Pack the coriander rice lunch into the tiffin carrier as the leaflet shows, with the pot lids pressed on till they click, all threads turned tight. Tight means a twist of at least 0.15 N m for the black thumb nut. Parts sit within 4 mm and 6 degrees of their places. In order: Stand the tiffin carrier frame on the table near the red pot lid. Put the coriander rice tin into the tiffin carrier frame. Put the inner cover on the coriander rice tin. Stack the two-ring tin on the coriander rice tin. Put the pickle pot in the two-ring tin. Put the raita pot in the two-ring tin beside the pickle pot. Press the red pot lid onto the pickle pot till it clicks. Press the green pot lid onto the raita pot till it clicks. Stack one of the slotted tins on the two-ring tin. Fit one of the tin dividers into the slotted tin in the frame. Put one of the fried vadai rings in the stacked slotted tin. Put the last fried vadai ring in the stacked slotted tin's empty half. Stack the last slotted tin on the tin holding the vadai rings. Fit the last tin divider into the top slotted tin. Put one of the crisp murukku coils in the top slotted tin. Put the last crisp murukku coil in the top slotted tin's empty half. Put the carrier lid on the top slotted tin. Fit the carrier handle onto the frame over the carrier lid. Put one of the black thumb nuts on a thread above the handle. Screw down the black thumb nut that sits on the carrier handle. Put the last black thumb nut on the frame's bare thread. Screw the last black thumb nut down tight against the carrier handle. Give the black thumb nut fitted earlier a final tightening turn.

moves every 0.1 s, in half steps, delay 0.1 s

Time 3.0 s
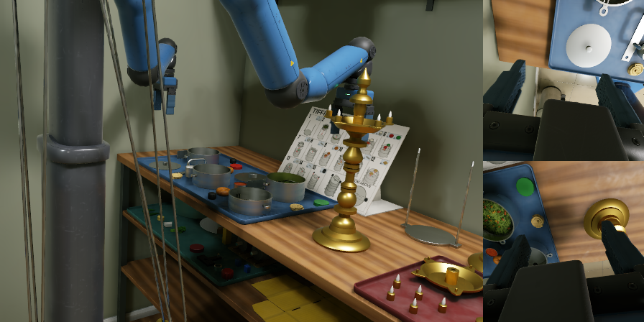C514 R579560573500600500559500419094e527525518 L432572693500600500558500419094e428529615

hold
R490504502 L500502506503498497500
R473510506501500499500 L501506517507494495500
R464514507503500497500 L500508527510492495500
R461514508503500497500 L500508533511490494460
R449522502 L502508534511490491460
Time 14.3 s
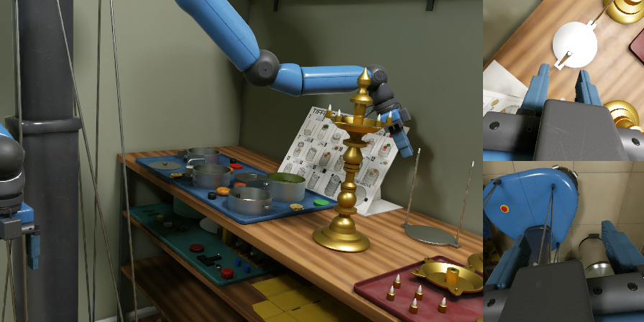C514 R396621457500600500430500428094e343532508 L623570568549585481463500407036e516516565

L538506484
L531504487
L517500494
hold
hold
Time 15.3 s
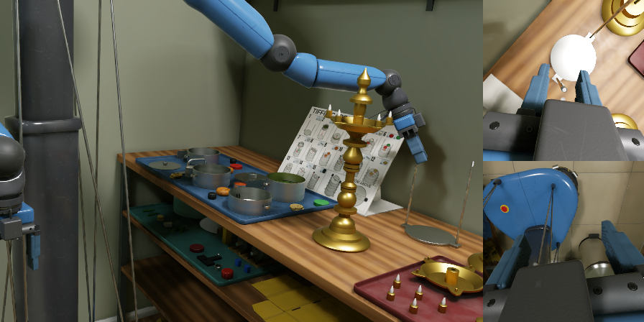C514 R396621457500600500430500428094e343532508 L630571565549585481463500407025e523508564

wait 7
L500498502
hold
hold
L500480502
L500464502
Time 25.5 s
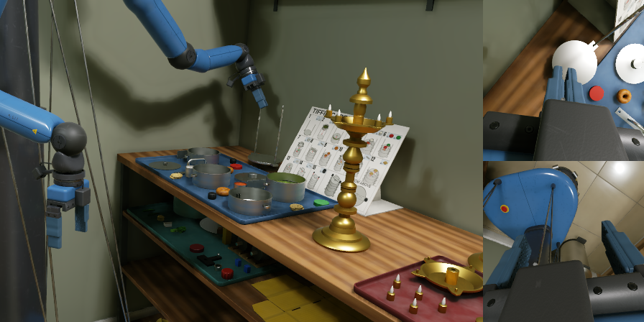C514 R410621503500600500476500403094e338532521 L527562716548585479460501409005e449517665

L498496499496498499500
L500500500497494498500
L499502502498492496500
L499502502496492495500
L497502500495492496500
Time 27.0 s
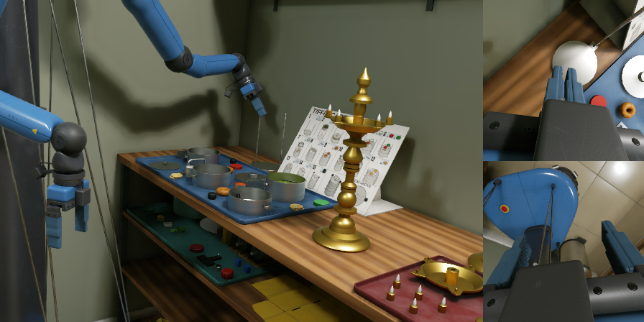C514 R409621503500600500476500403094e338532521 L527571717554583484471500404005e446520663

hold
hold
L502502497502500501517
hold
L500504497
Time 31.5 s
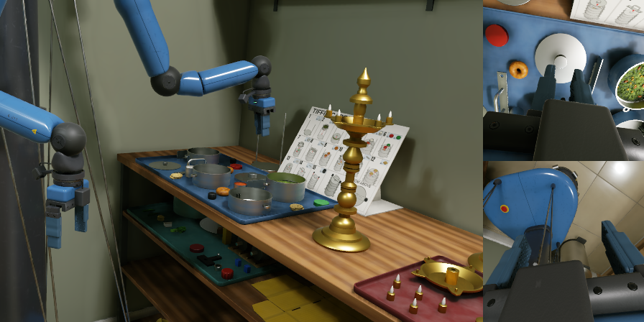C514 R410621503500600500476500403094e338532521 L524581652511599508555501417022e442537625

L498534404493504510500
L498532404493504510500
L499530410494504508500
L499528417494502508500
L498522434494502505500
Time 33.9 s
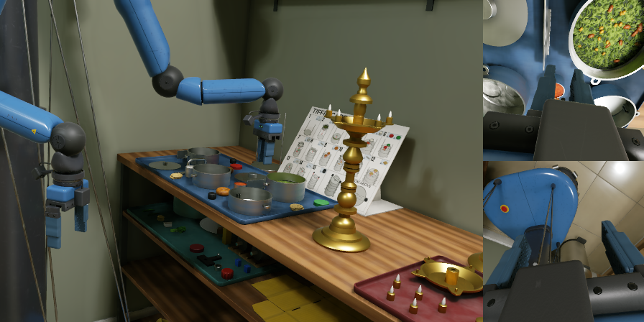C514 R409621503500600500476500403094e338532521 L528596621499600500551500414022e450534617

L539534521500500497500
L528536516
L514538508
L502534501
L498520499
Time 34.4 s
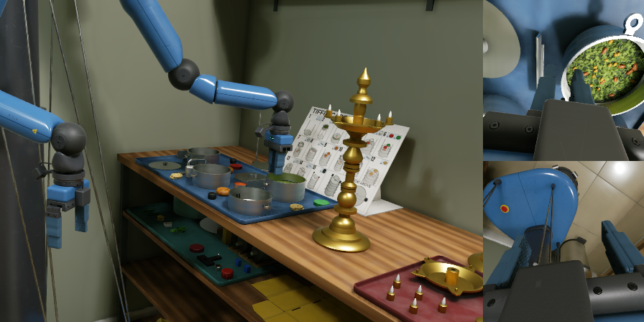C514 R410621503500600500476500403094e338532521 L536606625500600500551500414022e458530619

L500506500
L500500500
L500500500500500500478
hold
hold
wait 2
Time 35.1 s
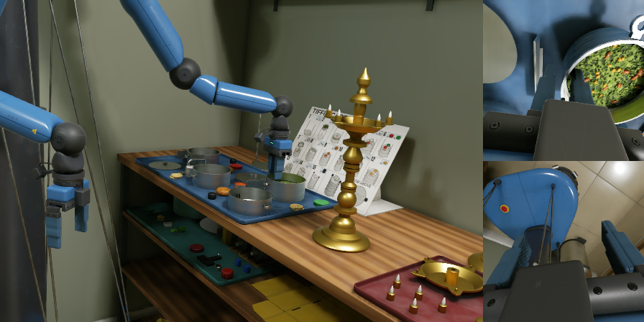C514 R410621503500600500476500403094e338532521 L536608625501600500551500414014e458529619

hold
hold
hold
L499482502500498500500
L498466503500496500500
L496460509498492499500
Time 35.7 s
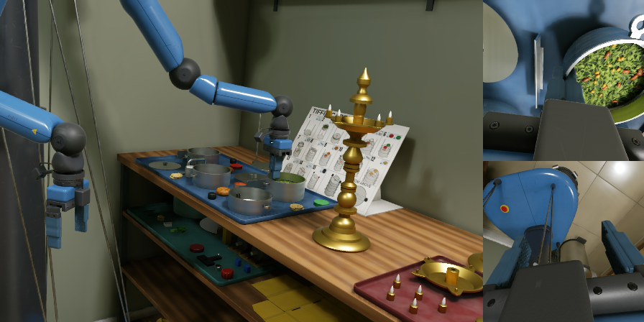C514 R410621503500600500476500403094e338532521 L536606625500600501552501414004e457530618

L489460519498488499500
L482452531498478499500
L475448541499470502500
L471450546499466502500
L471456550499464502500
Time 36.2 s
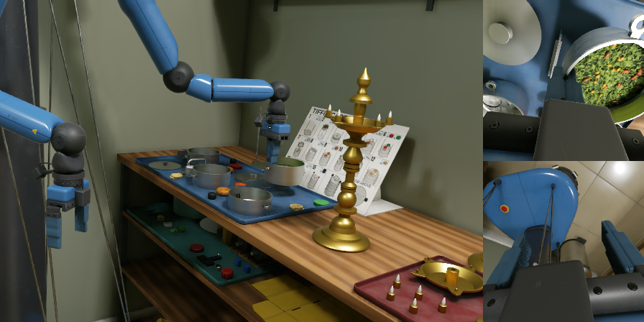C514 R410621503500600500476500403094e338532521 L532595631500600500565500424004e453533621

L469458552499462502500
L471460553500462500500
L469464552500464500500
L471464550500464500500
L472464552500464500500
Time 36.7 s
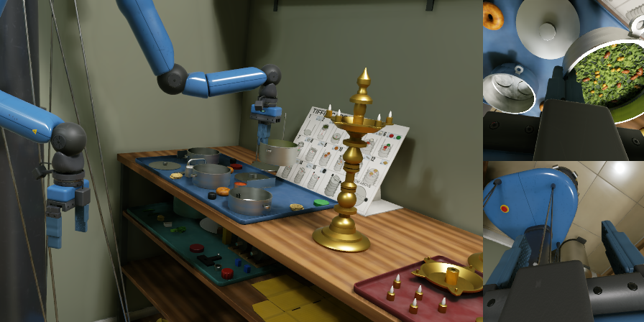C514 R410621503500600500476500403094e338532521 L523584647498600500589502454004e447535626

L472466552500464500500
L474468553500462497500
L474470553500462497500
L475472551501464498500
L478472551502464497500
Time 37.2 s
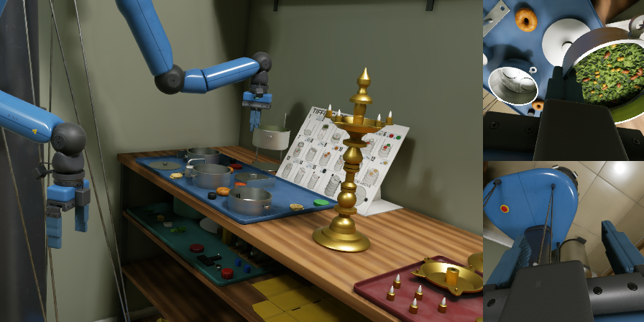C514 R410621503500600500476500403094e338532521 L516576660498600499599501485004e445535630

L479474552502464494500
L483474554502464494500
L485476554502464494500
L491476553502464494500
L497474552502464494500
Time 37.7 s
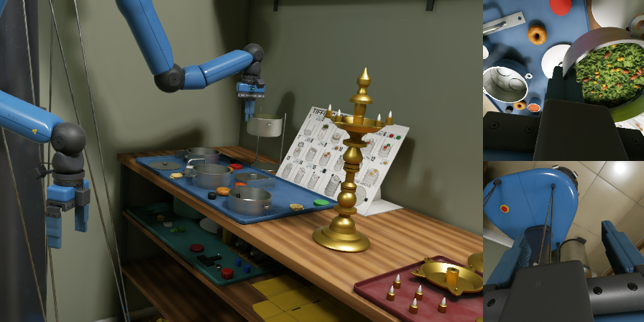C514 R410621503500600500476500403094e338532521 L510569676502600501597498523004e444534637

L504472552502464494500
L519470551501466498500
L534470545499468502500
L540476534499478502500
L537486524499486502500
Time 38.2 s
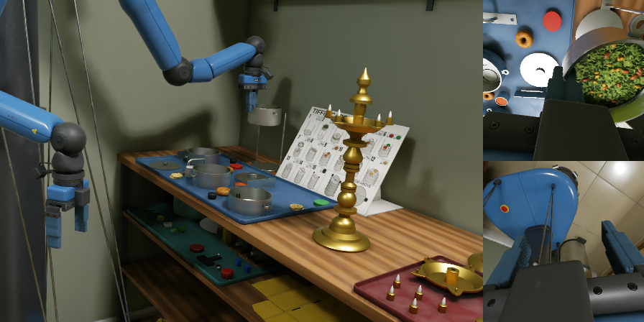C514 R410621503500600500476500403094e338532521 L515563690501600502585498553004e453526646

L534492518499492502500
L529494514500494500500
L516496509
hold
hold
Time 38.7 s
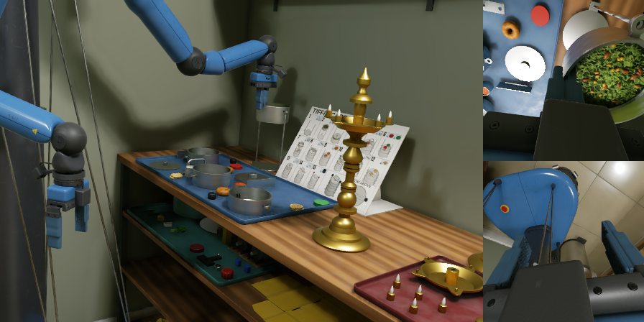C514 R410621503500600500476500403094e338532521 L522562694499600500581501559004e459521649

hold
hold
hold
L501500498501500496500
L501506498501498496500
L500510497
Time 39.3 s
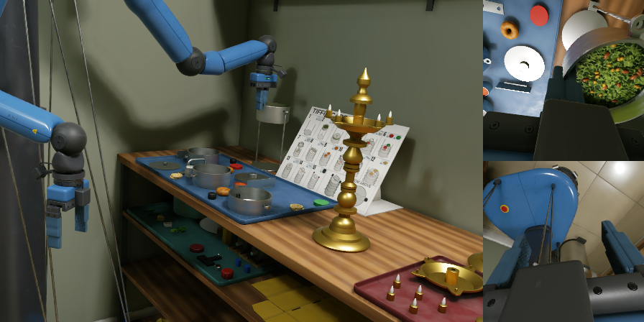C514 R410621503500600500476500403094e338532521 L523562694500600500581500558004e458521649

L500510497
L500508500
hold
hold
hold
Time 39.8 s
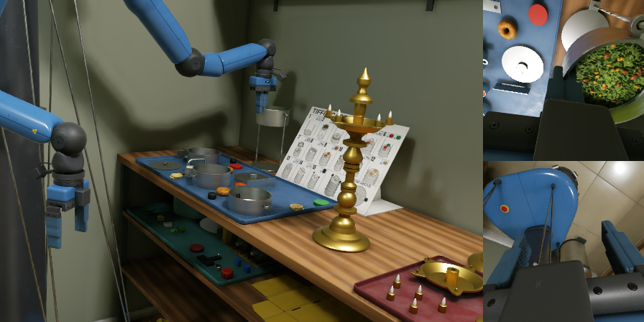C514 R410621503500600500476500403094e338532521 L523565694500600500581500559004e458522649

hold
hold
hold
L500494500
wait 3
L500518500
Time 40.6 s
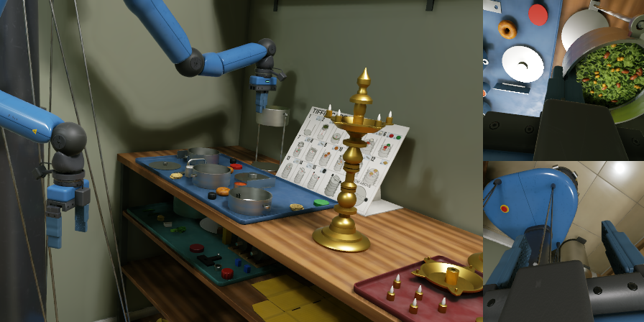C514 R410621503500600500476500403094e338532521 L523565694500600500581499559004e458522649

L500544500
L498562499
L500566500
L500568500
L498568499
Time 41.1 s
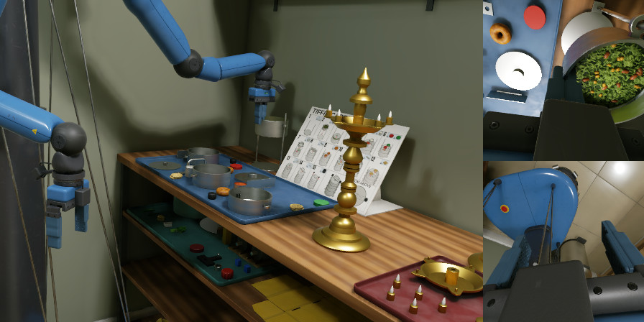C514 R410621503500600500476500403094e338532521 L523580694500600500581500559004e457523648

L498568499
L500568500
L500564500
L500558500
L502544501
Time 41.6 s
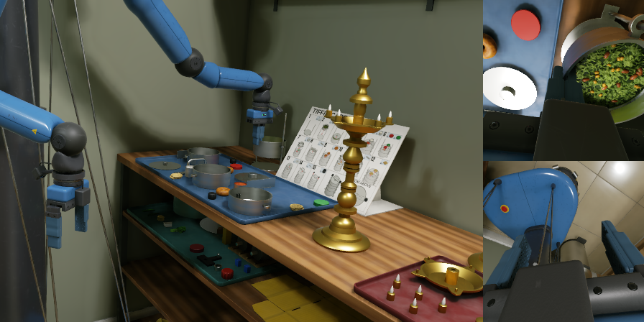C514 R410621503500600500476500403094e338532521 L522599694500600500581500559004e459521650

L500528500
L500518500
L498514499
L500506500
hold
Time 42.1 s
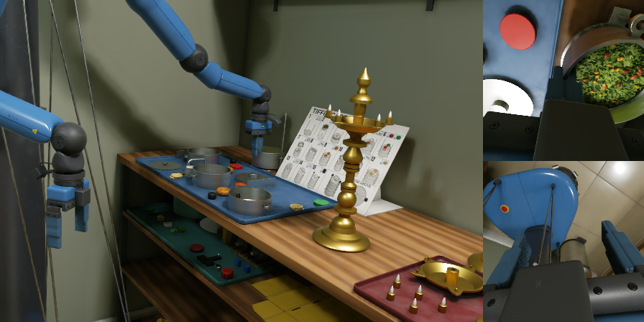C514 R410621503500600500476500403094e338532521 L522607694501600500581499559004e461518651

hold
hold
hold
L502498501
hold
L502498501
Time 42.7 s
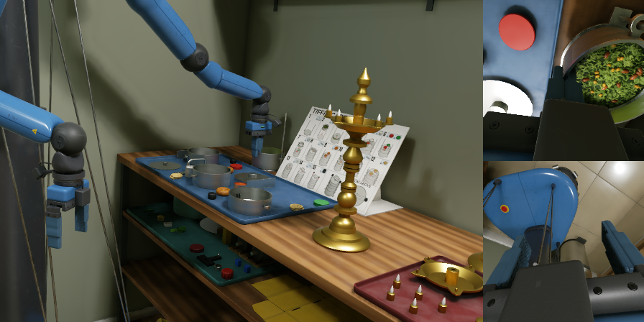C514 R410621503500600500476500403094e338532521 L522607694501600500581499559004e461517651

hold
hold
L500500500500500500512
hold
hold
hold
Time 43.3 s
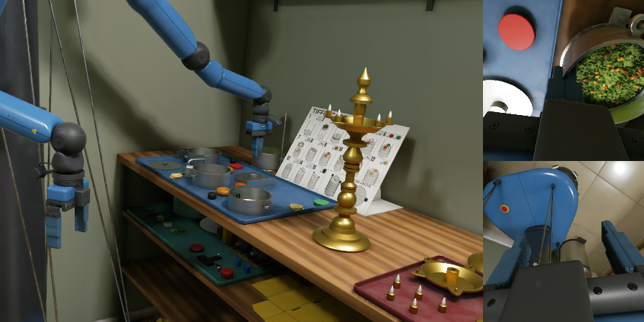C514 R410621503500600500476500403094e338532521 L523607694500600501581500559010e462517652

hold
hold
L500492500
L500476500
L497464498500500500518
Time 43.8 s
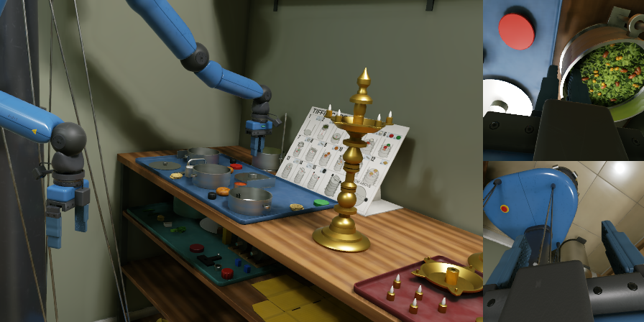C514 R410621503500600500476500403094e338532521 L523605694501600500581499559016e461518651

L492460497500498500500
L484468495502496501500
L472478494500492503500
L453488490500486507500
L429492485502480511500
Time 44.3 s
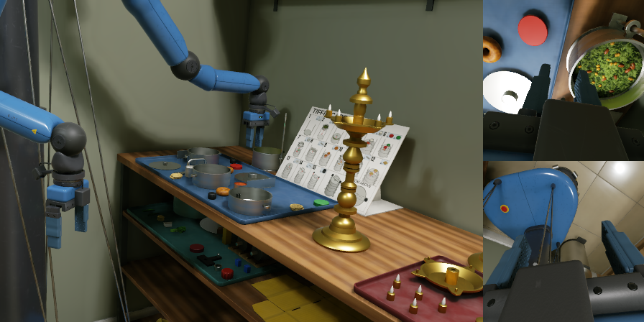C514 R410621503500600500476500403094e338532521 L518597693499600501578500563034e455525647

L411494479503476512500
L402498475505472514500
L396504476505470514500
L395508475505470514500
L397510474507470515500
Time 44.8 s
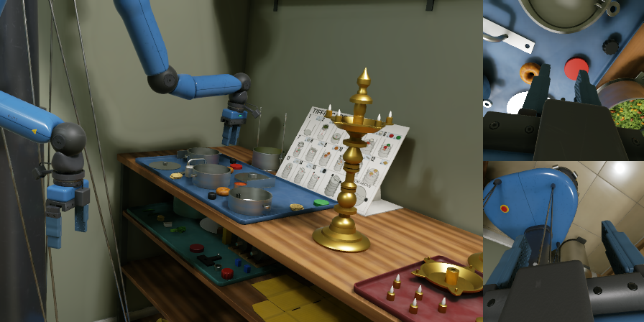C514 R409621503500600500476500403094e338532521 L490597686486599503557505582034e435538635

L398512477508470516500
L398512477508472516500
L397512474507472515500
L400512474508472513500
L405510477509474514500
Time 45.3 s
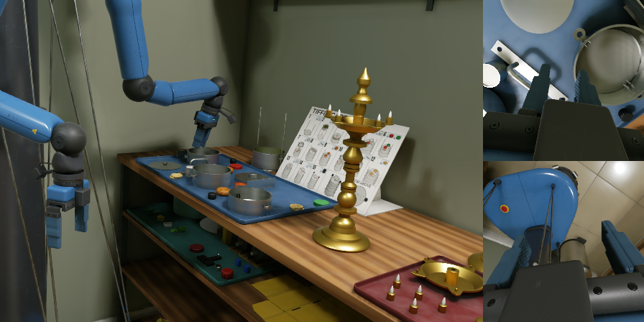C514 R410621503500600500476500403094e338532521 L464600680474596505534505594034e421543626

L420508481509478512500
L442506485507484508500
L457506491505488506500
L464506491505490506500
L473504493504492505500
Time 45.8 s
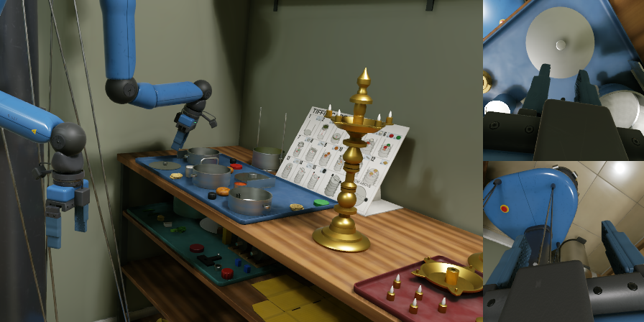C514 R409621503500600500476500403094e338532521 L446602675465593506517500599034e409544616

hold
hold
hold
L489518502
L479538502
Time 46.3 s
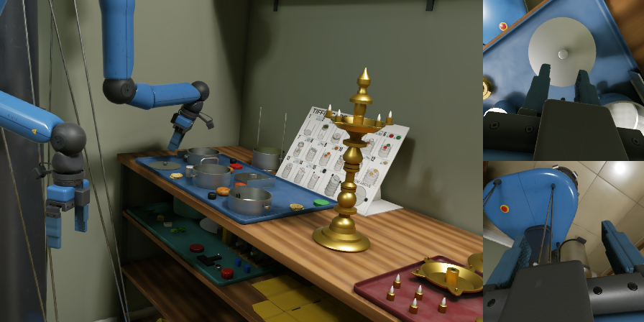C514 R409621503500600500476500403094e338532521 L444603675464593506515499599034e409544615

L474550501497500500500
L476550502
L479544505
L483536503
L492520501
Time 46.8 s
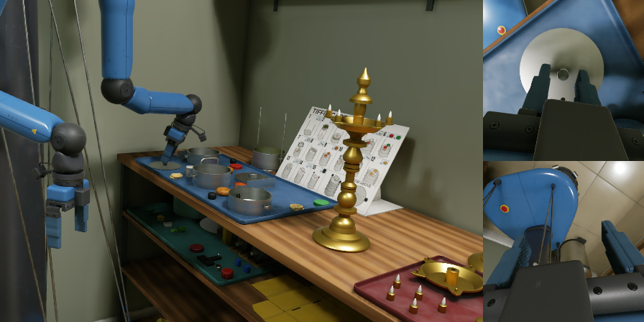C514 R409621503500600500476500403094e338532521 L437616676463593505515501599034e408544614

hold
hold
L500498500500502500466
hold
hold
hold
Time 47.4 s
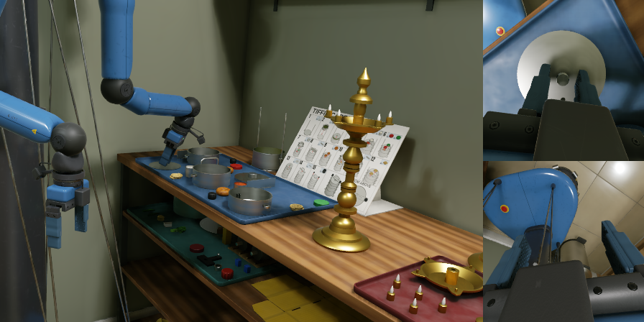C514 R409621503500600500476500403094e338532521 L437617676463593505516501599032e408544614

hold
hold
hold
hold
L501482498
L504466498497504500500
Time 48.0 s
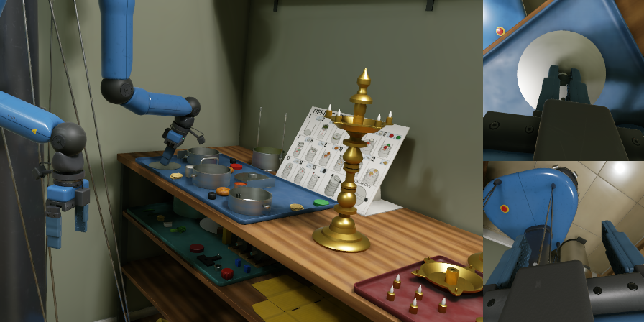C514 R410621503500600500476500403094e338532521 L437616676464593505516500599014e407544613

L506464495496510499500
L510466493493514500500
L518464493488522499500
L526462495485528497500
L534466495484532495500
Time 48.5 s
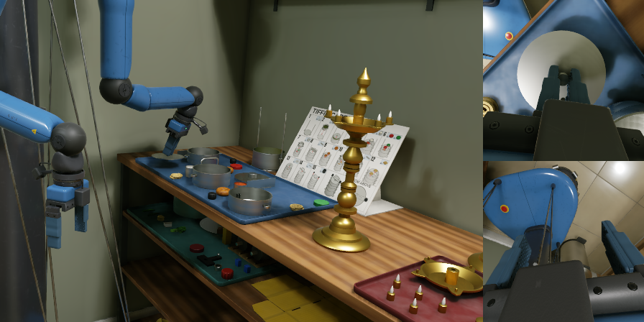C514 R409621503500600500476500403094e338532521 L441606674466594504533508594014e407544613

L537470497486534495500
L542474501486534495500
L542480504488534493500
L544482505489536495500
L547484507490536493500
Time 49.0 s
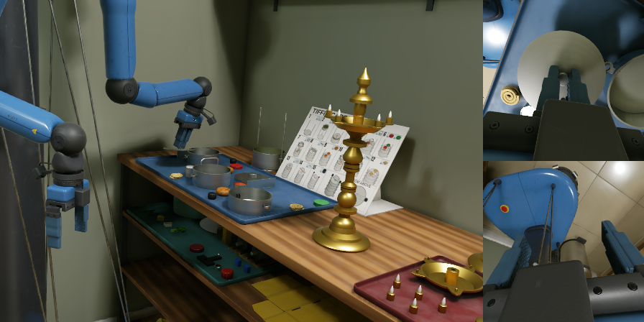C514 R410621503500600500476500403094e338532521 L452599675472596503563516576014e412544618

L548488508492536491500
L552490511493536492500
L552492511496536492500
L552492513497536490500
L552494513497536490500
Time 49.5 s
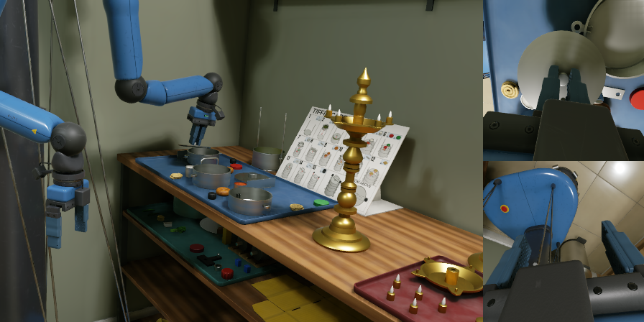C514 R410621503500600500476500403094e338532521 L466596677480598505586515549014e417544622

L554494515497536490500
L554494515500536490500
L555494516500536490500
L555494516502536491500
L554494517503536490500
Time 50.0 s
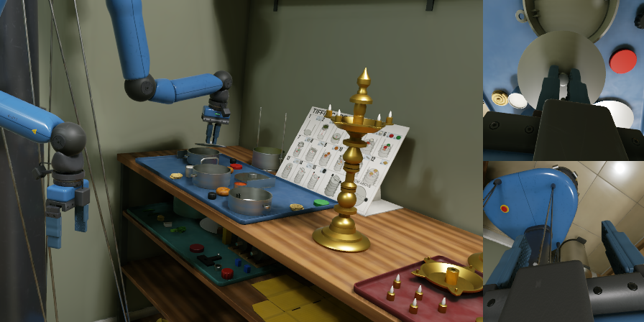C514 R409621503500600500476500403094e338532521 L480595681490599509598508520014e423543626

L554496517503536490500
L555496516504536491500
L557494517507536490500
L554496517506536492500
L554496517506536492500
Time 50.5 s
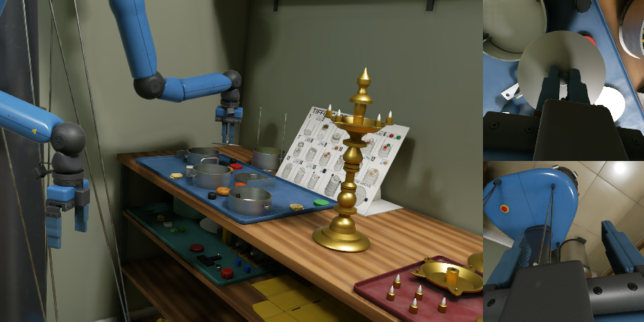C514 R410621503500600500476500403094e338532521 L497594686504599515598499482014e430540631

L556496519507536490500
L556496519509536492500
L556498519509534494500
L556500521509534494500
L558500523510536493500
